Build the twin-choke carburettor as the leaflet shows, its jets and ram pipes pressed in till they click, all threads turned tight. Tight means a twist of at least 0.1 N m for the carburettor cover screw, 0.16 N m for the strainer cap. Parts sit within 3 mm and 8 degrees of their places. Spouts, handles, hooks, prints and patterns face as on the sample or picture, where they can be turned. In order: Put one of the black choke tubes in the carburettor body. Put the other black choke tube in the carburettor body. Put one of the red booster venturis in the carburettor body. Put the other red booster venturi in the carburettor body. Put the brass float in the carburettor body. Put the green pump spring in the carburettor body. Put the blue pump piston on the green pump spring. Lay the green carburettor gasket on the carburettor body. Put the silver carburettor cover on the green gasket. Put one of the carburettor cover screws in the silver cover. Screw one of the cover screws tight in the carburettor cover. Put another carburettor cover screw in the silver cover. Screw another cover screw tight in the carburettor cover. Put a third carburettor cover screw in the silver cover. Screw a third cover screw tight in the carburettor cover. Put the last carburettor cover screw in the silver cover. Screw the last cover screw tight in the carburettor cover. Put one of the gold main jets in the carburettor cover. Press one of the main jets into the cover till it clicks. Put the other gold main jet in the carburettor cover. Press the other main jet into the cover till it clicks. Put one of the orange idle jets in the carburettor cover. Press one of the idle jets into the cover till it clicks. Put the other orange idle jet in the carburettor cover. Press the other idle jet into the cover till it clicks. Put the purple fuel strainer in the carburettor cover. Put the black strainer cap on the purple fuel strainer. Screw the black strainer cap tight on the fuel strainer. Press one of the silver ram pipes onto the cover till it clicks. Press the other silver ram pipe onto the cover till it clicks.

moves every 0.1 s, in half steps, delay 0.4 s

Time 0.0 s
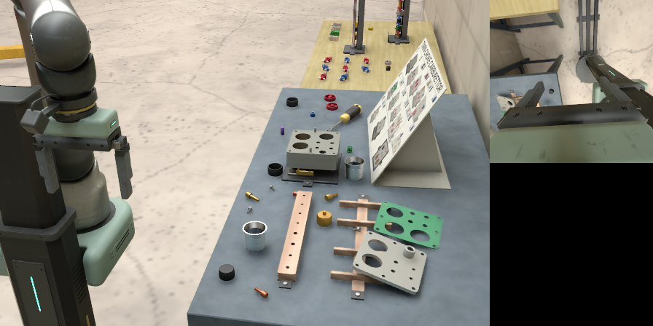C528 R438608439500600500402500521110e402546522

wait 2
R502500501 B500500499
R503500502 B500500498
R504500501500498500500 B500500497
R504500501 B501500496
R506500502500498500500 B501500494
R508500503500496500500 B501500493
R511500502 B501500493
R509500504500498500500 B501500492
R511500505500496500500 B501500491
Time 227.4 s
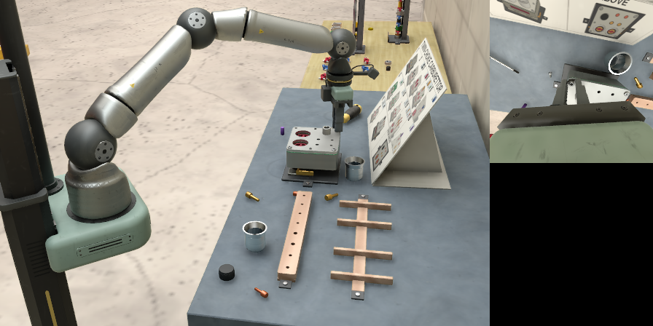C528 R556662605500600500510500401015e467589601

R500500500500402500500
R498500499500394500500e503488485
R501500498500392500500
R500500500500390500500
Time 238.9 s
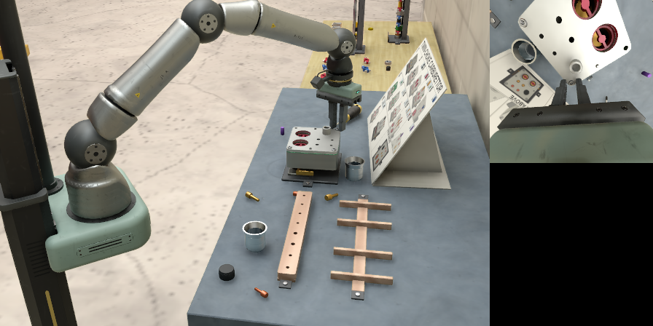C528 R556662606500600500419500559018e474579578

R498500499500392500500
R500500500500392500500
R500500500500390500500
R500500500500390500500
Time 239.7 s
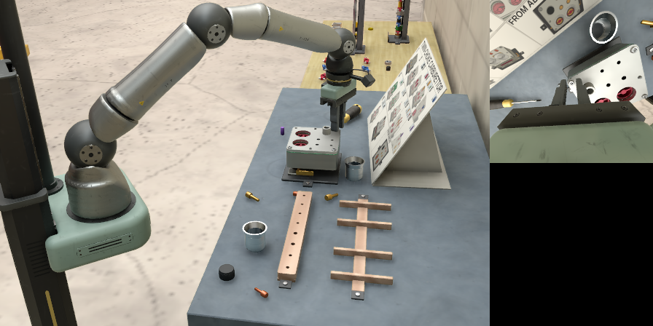C528 R556662606500600500448500414018e478580567

R500504500499438502500e517514471
R499504502499448502500e535534441
R500500500500460500500e543550423
R501496498503478499500e530538445
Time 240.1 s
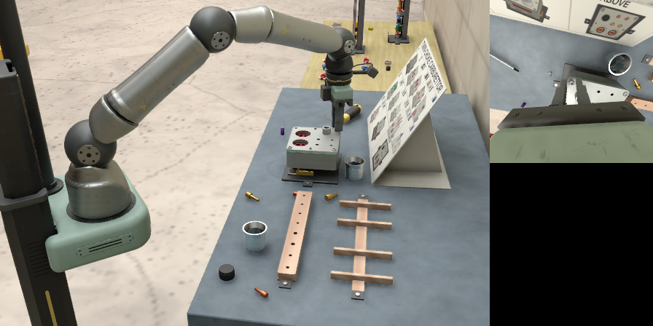C528 R556662606501600500519500402018e480581563

R502496501
R501500503500498500500
R499500502500500500482
hold
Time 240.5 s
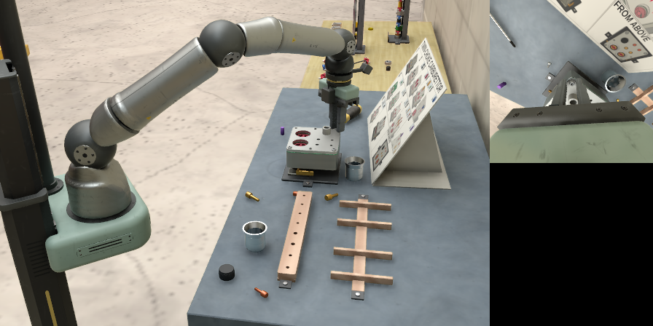C528 R556663605500600499556499417018e486587551

R500500500500500500500
hold
hold
hold
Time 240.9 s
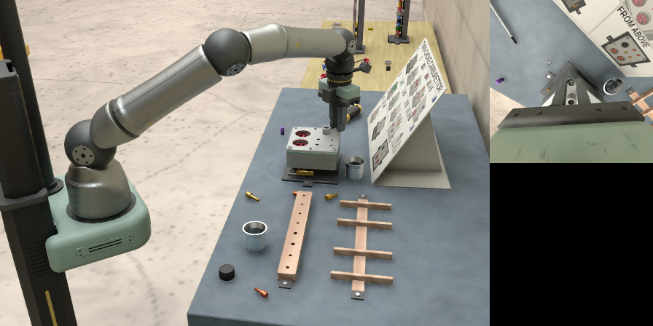C528 R556662605500600500559500419012e487589549

hold
hold
R499500502
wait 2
R499502502500544500500
R499502502500588500500
R499502502500604500500
R499502502500606500500
R499502502500606500500
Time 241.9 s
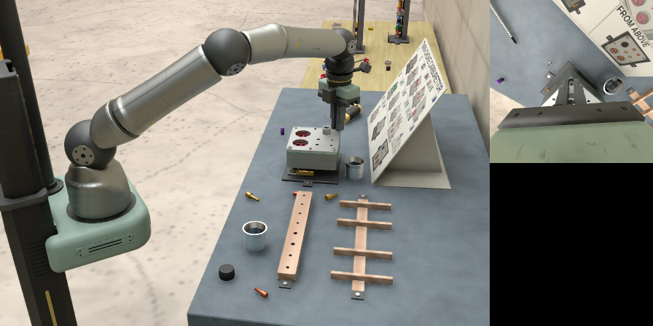C528 R556662605500600500555500416008e487589549

R499502502500604500500
R499500502500604500500e492490516
R499500502500606500500
R499500502500606500500
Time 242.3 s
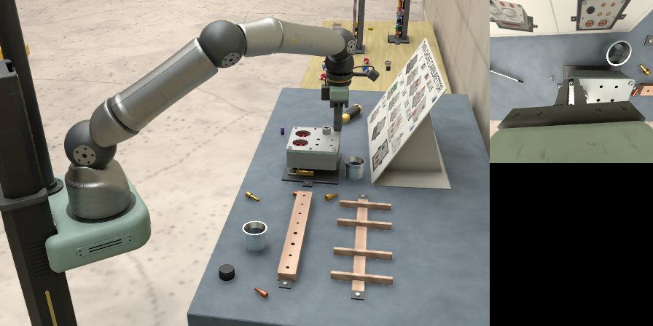C528 R556662605500600500480500402008e485586553

R499500502500604500500
R499500502500604500500
R499500502500604500500
R499500502501604498500
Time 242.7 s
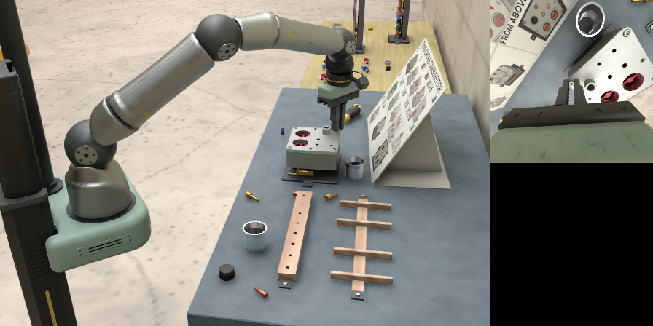C528 R556662605500600499415500447009e483583557

R499500502501604498500
R499500502500604500500
R499500502500606500500
R499500502500606500500
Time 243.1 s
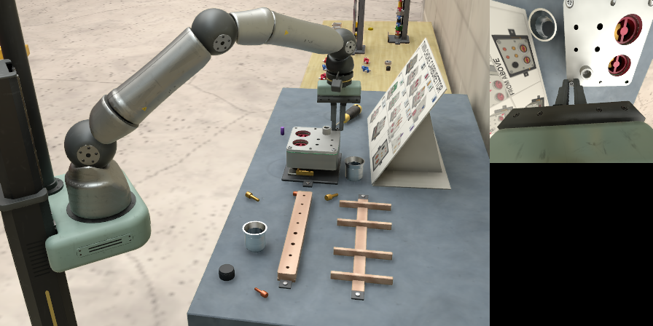C528 R556662605500600499403500523009e480581562

R499500502500604500500
R499500502500604500500e493498514
R499500502501604498500
R499500502501604498500
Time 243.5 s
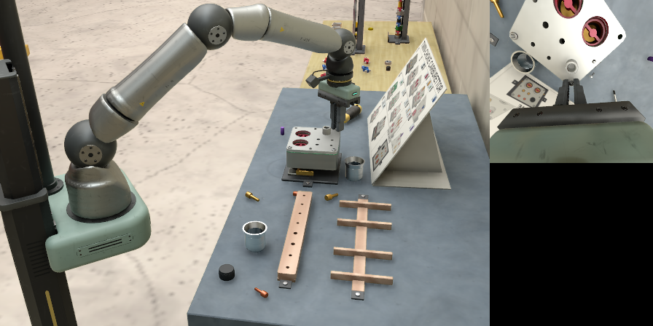C528 R556662605500600499449501586009e478580567

R499500502500604500500
R499500502502606501500
R499500502502606501500
R499500502500604500500
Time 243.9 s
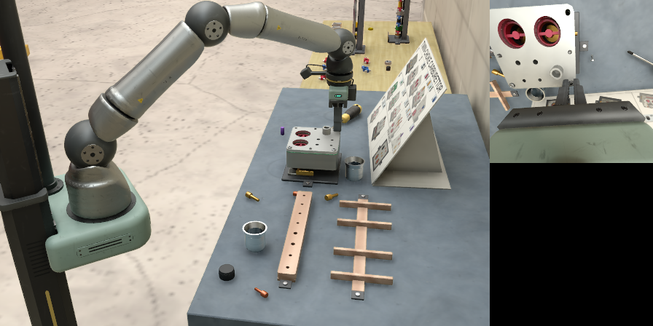C528 R556662605501600500526500597009e476579571

R499500502500604500500
R499500502500604500500
R499500502500604500500
R499500502500604500500
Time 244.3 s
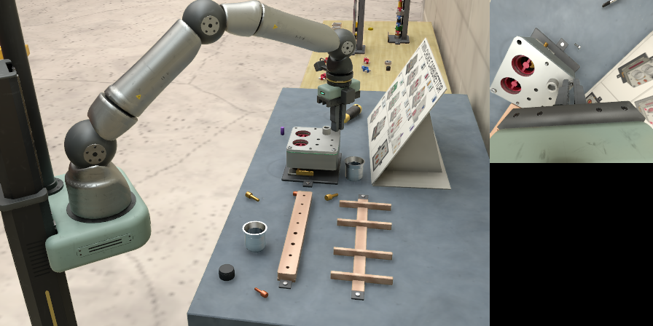C528 R556662605500600500588500548009e474579576

R499500502500604500500
R499500502500606500500
R499500502501600498500
R499500502501576498500
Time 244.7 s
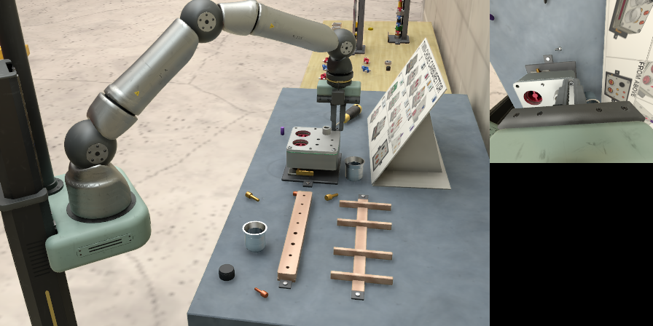C528 R556662605500600500596500471009e472580581

R499500502500552500500
R499500502499540502500
R498502499499538502500e488524550
R498502499499538502500e478548586
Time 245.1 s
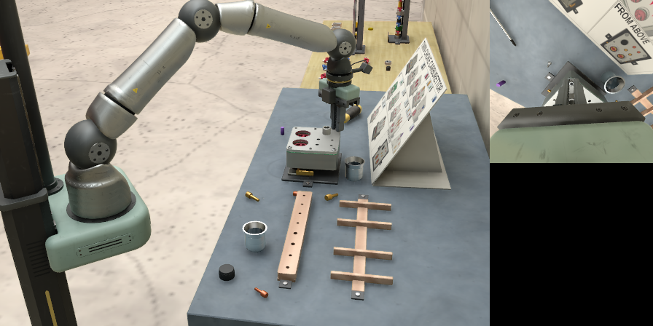C528 R556663605501600500549500413009e471581586

R499500502498528499500e480550576
hold
hold
hold
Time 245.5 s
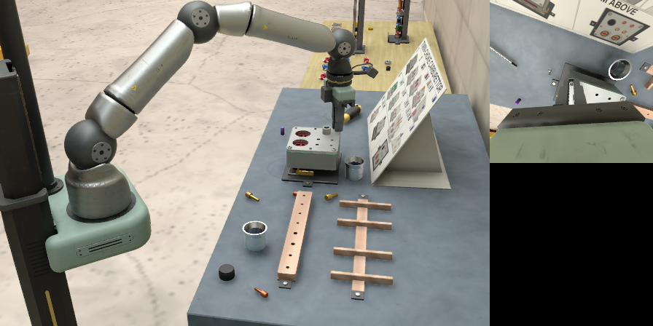C528 R556663605500600500519500402009e469583592

R499498502500500500510
hold
hold
R501502498
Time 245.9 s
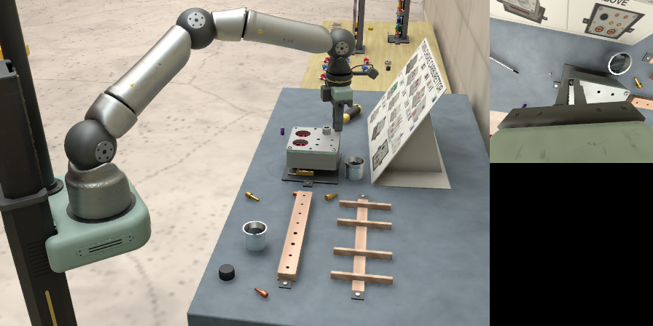C528 R556663605501600500510500401009e467590602

R501502498500474500500
R501500498499430502500
R499500497499402502500
R500500500500392500500
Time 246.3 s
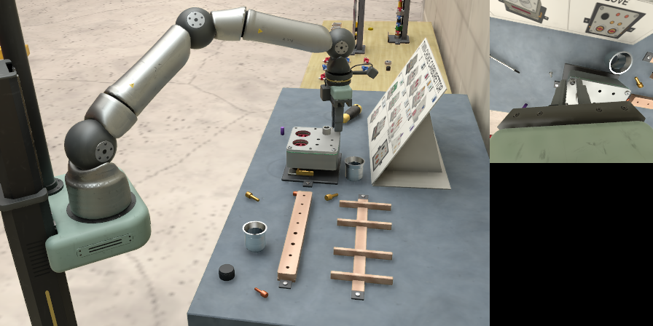C528 R556662606501600500510500400019e466589602

R500500500500390500500e504486483
R500500500500392500500
R500502500499392502500
R500500500500392500500
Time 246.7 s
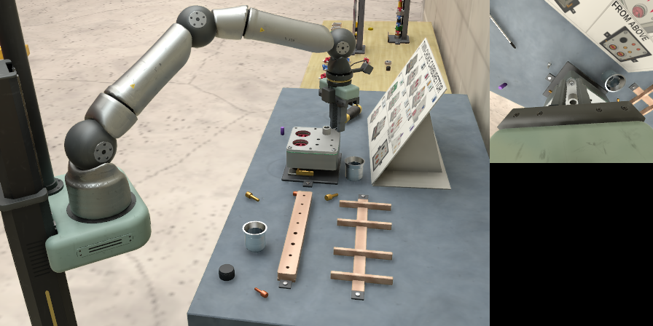C528 R556663606500600499561499421019e467588599

R500500500502392501500
R498500499499392502500
R501500498500392500500
R499500502500392500500
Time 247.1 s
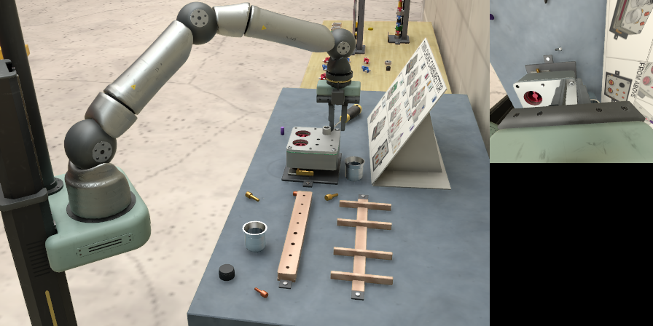C528 R556663606500600499600500492019e468585595

R500500500500390500500
R500500500500390500500
R500500500500392500500e507496483
R500500500499392502500
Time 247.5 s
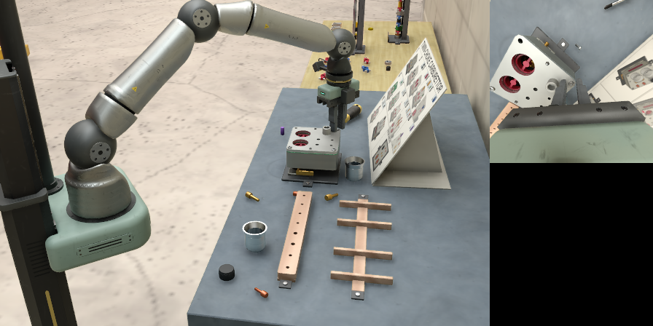C528 R556663606500600500574500567019e470582589

R500500500499392502500
R501500498500392500500
R500500500500392500500
R500500500500392500500
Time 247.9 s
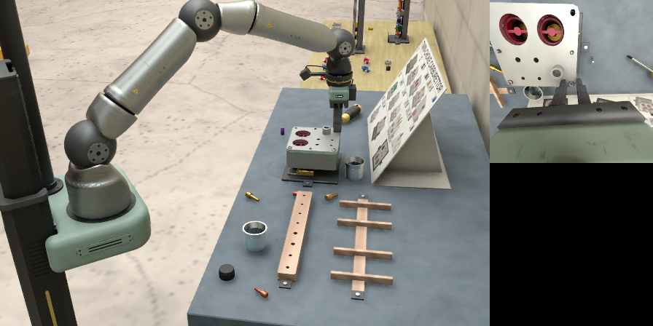C528 R556663606500600500499500600019e471580584

R500500500500392500500
R500500500499392502500
R499500502499392502500
R500500500500392500500
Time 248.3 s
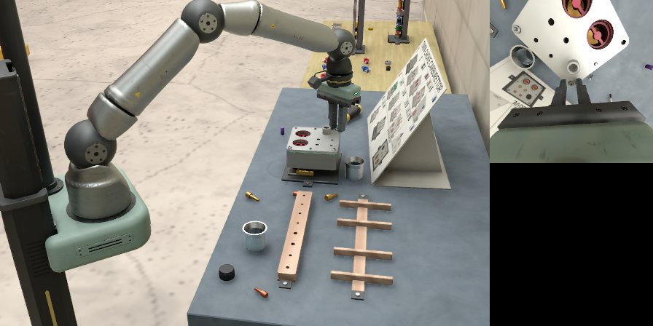C528 R556663606500600500426500567019e473579579

R500500500500392500500
R500500500500392500500
R500500500500392500500
R500500500500390500500
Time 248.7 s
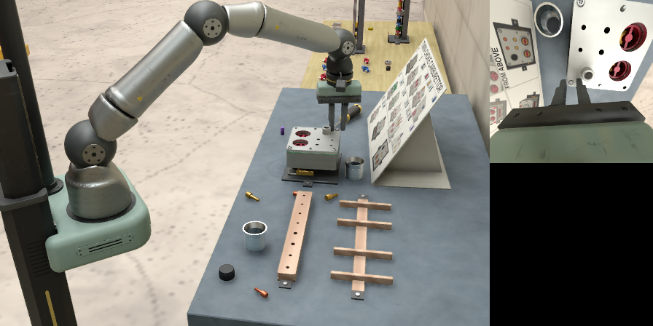C528 R556663606500600499400500491019e475579574

R500502500500390500500
R500500500500392500500
R500500500500402500500e507504486
R500500500499418502500
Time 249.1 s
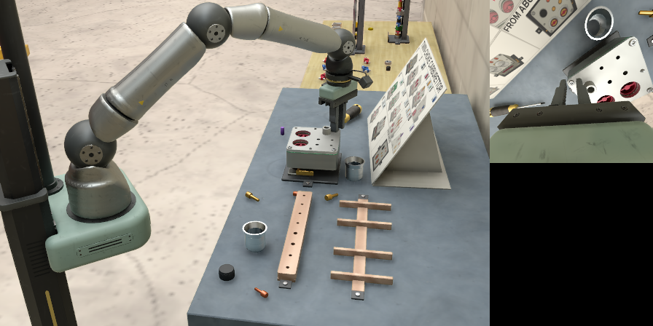C528 R556662606501600500440500420019e477580569

R499500502499428502500
R500502500500436500500e521516459
R498504499502448501500e539536428
R502500497502462501500e544550421
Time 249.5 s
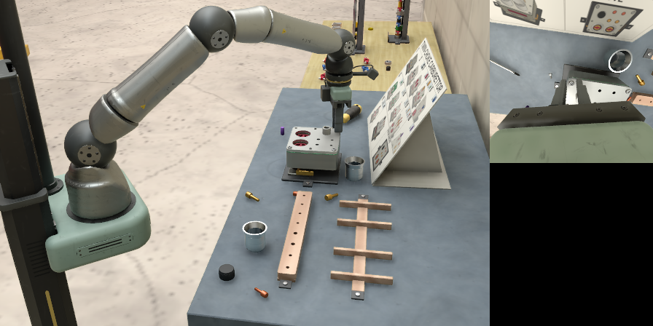C528 R556663606501600499513499401019e479580564

R503498499500482500481
Re509512487
hold
hold
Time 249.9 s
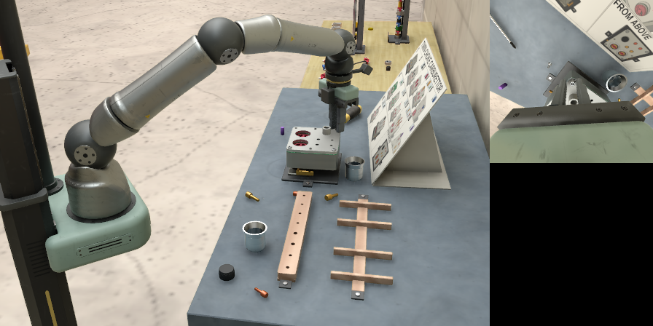C528 R556663606500600500555500416019e484585555

hold
hold
R499498502501544498500
R499500502501588498500
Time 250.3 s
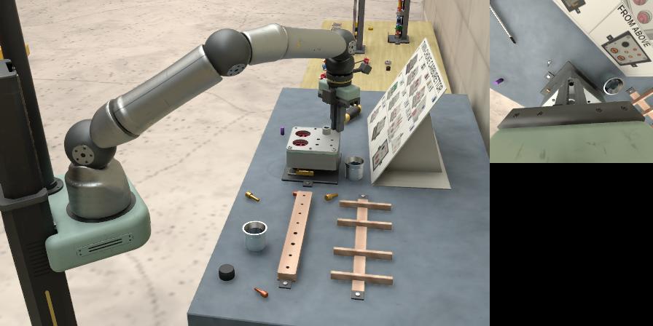C528 R556663605500600499558499419009e487589549

R499498502500602500500
R499498502500604500500
R499498502500606500500
R499498502500604500500
R499498502500604500500
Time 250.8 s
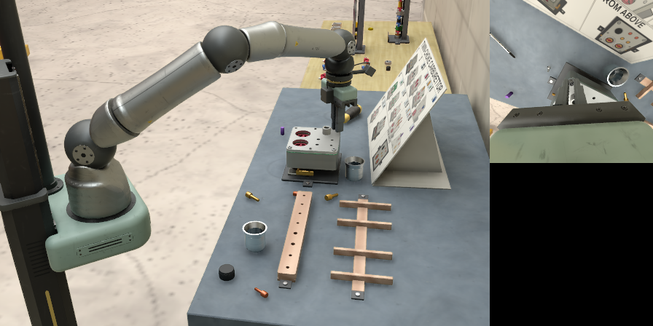C528 R556663605501600500529499404009e486587551

R499498502500606500500
R499498502500604500500
R499498502500604500500e492494516
R499498502501604498500
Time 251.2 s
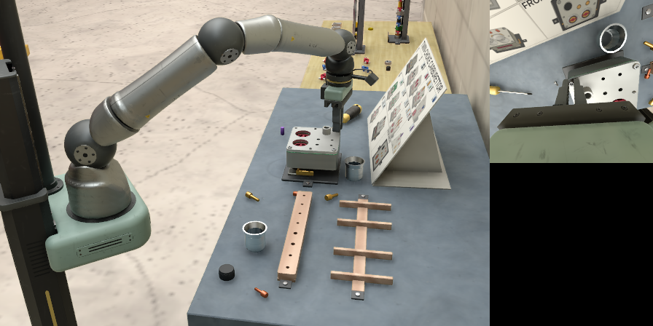C528 R556663605500600499452500412009e484584555

R499498502501604498500
R499498502500604500500
R499498502500606500500
R499498502500606500500
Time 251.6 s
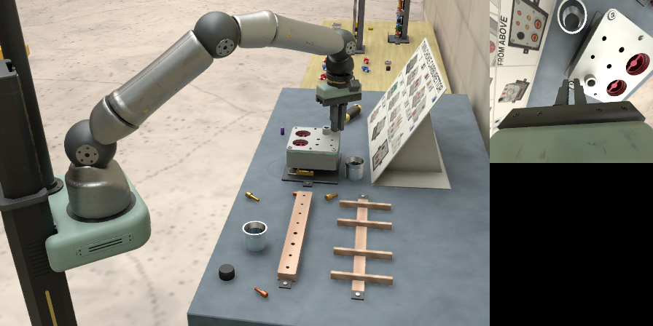C528 R556663605500600499404500474009e482582560

R499498502500604500500
R499498502500604500500
R499498502500606500500
R499498502500604500500
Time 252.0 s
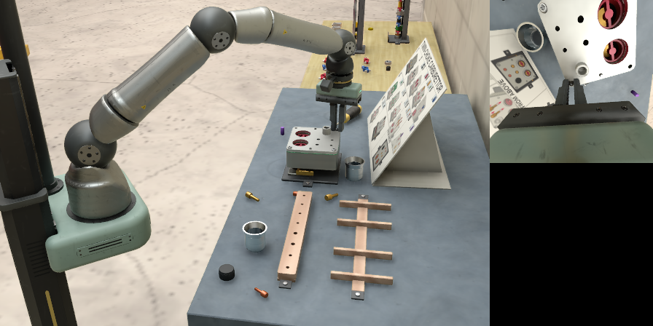C528 R556663605500600500414500551009e479581564

R499498502500604500500
R499498502500604500500
R499498502500606500500
R499498502500606500500
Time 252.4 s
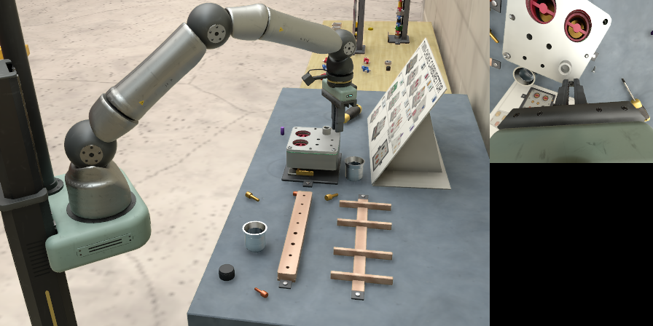C528 R556663605500600500477500597009e477580569

R499498502500604500500e493500517
R499498502500604500500
R499498502500606500500
R500498500498606499500
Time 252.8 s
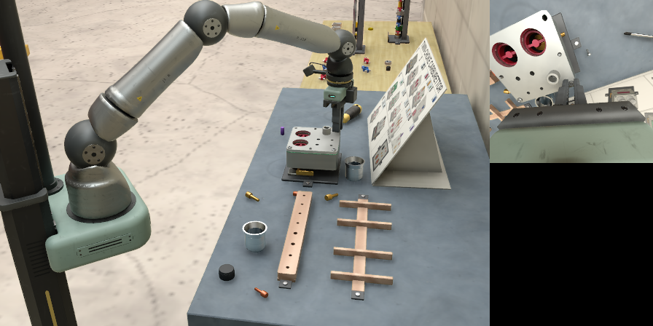C528 R556663605500600500554500584009e475579574

R501498498500606500500
R499498497500606500500
R498498499500606500500
R498500499498606499500
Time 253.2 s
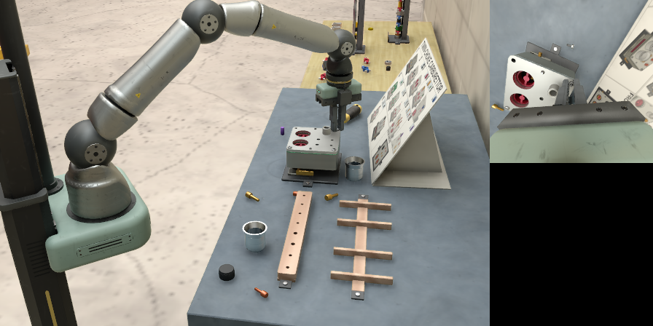C528 R556663606500600500598500521009e473580579

R498500499500600500500
R497500501500576500500
R497500501500552500500
R497502501499542502500
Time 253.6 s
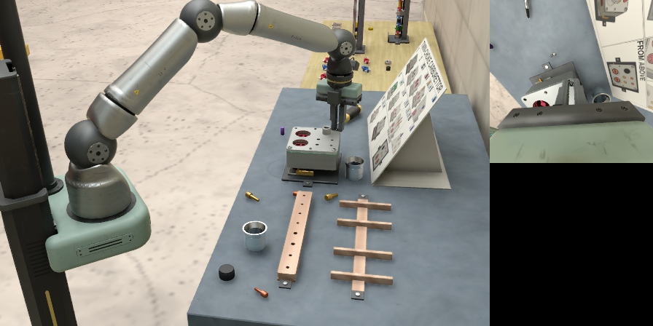C528 R557663606500600500583500444009e472580584

R498502499499540502500e489524548
R500504500500538500500e479548585
R501500503498528499500e480550576
R501500503498514499500
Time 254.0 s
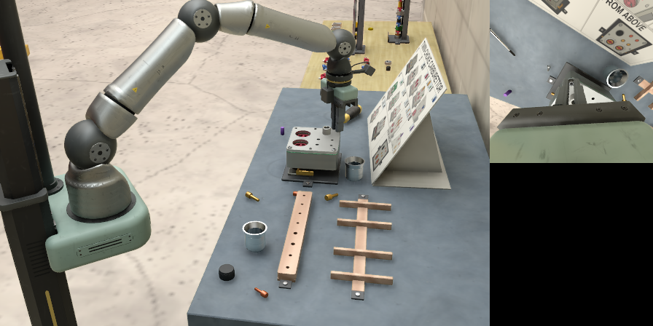C528 R556663605501600500538499407009e470581588

hold
hold
R501500503500498500510
R501500503500498500509
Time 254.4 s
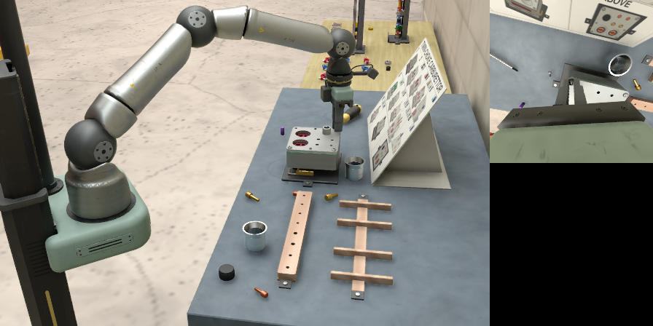C528 R556663605500600500514500401009e467589601

hold
hold
hold
hold
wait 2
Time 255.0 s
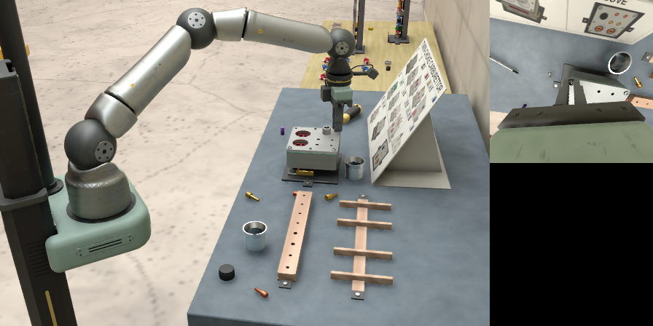C528 R556663605500600499510499400009e467590602

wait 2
R499500497
hold
R501500498
hold
